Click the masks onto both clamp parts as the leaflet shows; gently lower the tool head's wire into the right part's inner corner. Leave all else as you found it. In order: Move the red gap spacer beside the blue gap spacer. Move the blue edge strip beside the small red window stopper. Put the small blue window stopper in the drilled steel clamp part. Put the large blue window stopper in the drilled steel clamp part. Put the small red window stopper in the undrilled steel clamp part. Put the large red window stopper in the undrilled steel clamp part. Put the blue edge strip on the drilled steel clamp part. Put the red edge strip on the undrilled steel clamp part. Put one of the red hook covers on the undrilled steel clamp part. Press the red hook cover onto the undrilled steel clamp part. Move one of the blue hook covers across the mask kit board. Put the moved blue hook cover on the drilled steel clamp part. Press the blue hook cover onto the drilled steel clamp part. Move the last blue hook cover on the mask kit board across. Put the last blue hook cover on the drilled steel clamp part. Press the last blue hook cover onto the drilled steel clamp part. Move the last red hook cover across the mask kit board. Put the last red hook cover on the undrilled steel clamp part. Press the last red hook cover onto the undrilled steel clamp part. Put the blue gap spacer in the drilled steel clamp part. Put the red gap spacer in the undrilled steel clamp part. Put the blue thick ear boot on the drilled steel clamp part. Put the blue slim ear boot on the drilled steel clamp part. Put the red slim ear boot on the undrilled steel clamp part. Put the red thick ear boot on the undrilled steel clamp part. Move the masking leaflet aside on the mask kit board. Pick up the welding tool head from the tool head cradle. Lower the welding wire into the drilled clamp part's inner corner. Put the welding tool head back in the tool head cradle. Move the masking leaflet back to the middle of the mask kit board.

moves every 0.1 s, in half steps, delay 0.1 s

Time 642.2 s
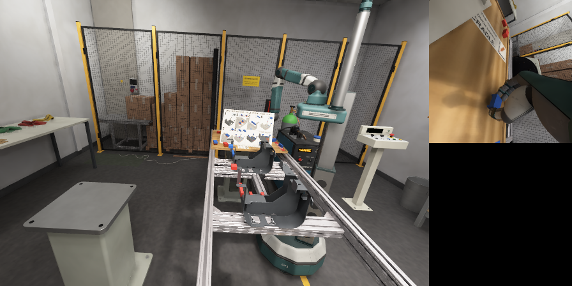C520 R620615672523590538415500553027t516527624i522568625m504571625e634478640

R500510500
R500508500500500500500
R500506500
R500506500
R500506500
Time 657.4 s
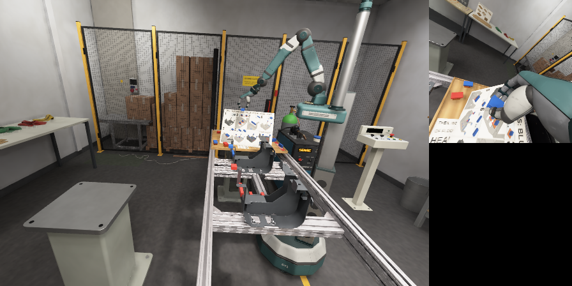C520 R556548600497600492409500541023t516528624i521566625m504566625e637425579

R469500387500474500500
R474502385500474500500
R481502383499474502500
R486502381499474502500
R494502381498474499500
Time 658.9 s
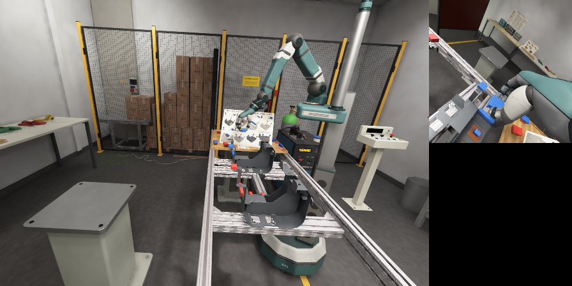C520 R552574537501600492401501490023t516528624i521566625m504566625e614441555

hold
hold
hold
B505500496
B518500488
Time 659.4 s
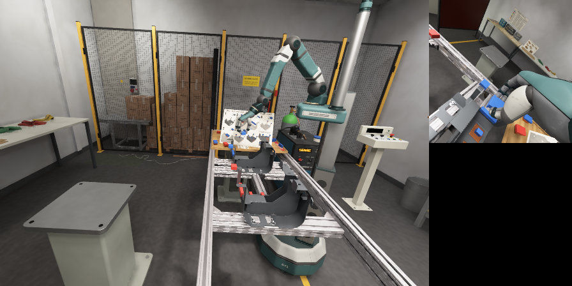C520 R552576537501600492401500490023t516528624i521566625m504566625e613442555

B534499478
Rt500519495 B544499471
B545499471
B536499476
B521500486
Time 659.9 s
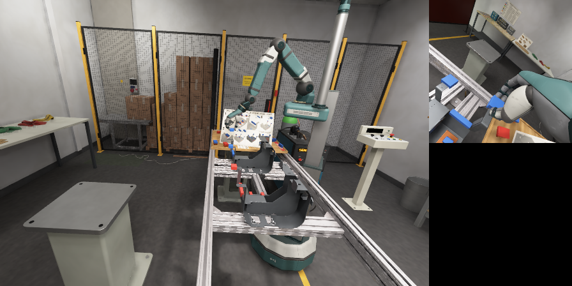C520 R531576560501600491400501500023t515528624i521565625m504566625e594442572

hold
hold
hold
hold
R498504504
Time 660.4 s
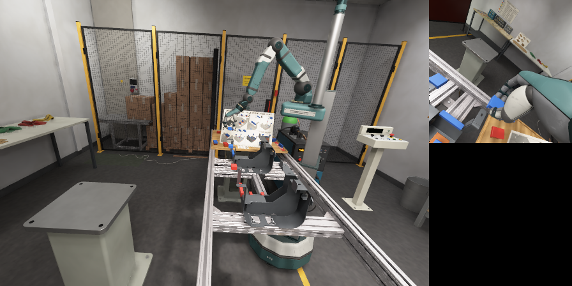C520 R530576561500600492400500500023t515528624i521565625m504566625e593442573

R500518500
R500536500498502499500
R497550501498504499500
R496554503498504499500
R497544501498502499500
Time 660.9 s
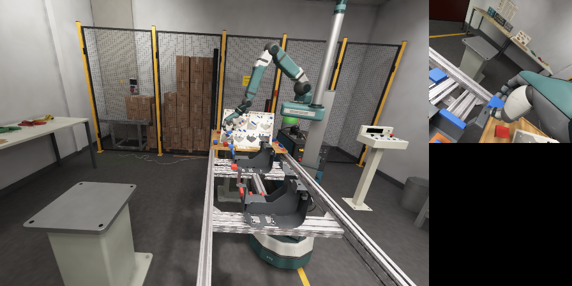C520 R530584561501600491400501502023t515528624i521565625m504566625e588448573

R500530500498502499500
R500514500
hold
hold
hold
R502500501
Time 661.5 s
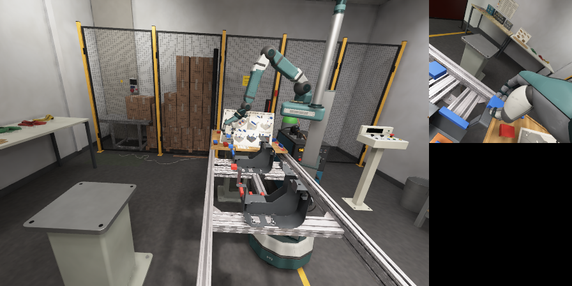C520 R530590562501599490400502503023t515528624i521565625m504566625e584453573

R502504501
R503508499
R503510499
R503512499
R500510500
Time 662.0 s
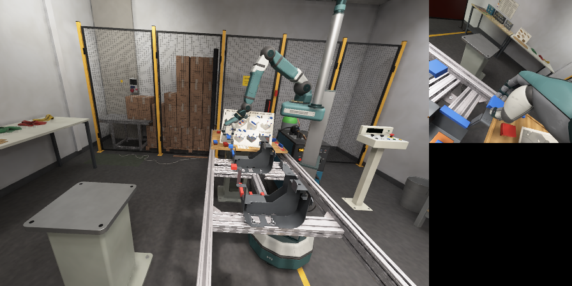C520 R530592561501599490400502503023t515528624i521565625m504566625e583455572

R500506500
R500504500
R500506500
R500506500t502519494i500487496
R502506501
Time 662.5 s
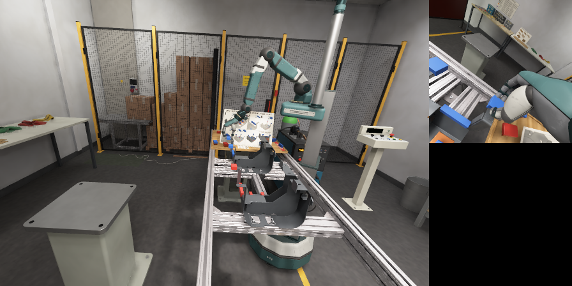C520 R530594561501599490400501503023t515528624i521565625m504566625e582456572

R502506501
R502506501
R500506500
R502506501
R502508501
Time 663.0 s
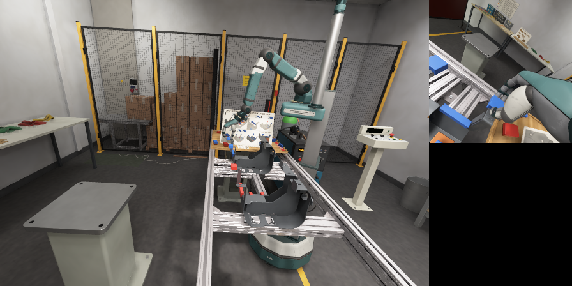C520 R530595561501599490400501503023t515528624i522565625m504566625e581457572

R500510500
R500500500
hold
hold
hold
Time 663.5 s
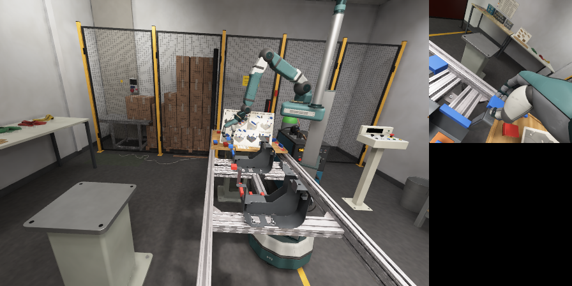C520 R530594561501599490400501503023t515528624i522565625m504566625e582457572

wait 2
Rt502511497i499493498m500497499
Rt500501500i500499500m500499500
Rt500498500i500502500m500502500
Rt500496500i500504500m500504500
Rt500493500i500507500m500508500
R502500501t500493500i500508500m500507500
Rt500496500i500505500m500504500
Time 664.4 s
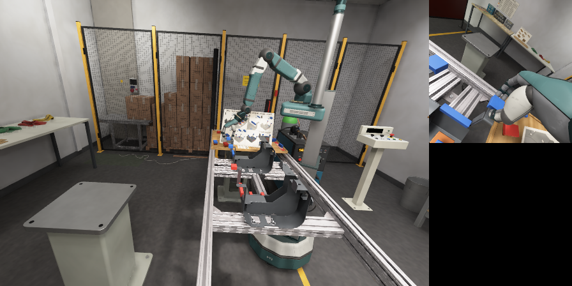C520 R530595561501599490400502503037t515521624i522572625m504573625e581457572

hold
R500492500i499500500
R500476500
R488472501
R465484502
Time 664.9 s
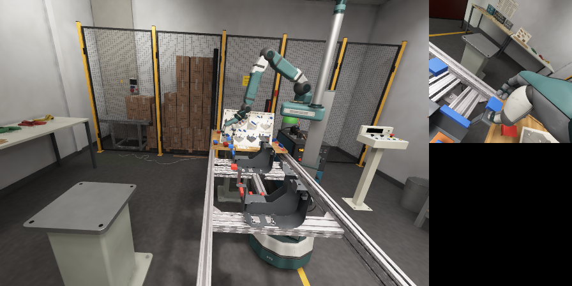C520 R529591561501599490400501503040t515519624i521574625m504574625e583454573

R458498503
R474508502500500500500
R493510501
R502514501
R502518501
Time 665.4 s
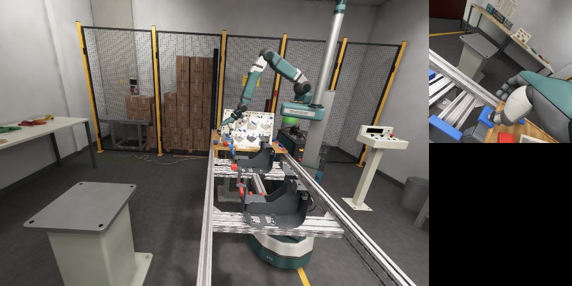C520 R524592562501599490400501503039t515520624i521574625m504574625e582457573

R500522500
R500524500
R502526501
Rt501501501
R502526501
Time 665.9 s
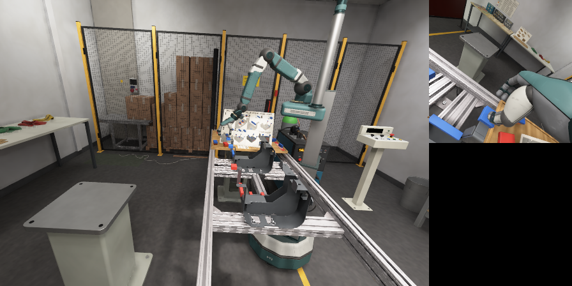C520 R524592562502599490400502503040t515520624i521574625m504574625e581457573

R503520499
R503504499
R502496501t501500501
R500496500
hold
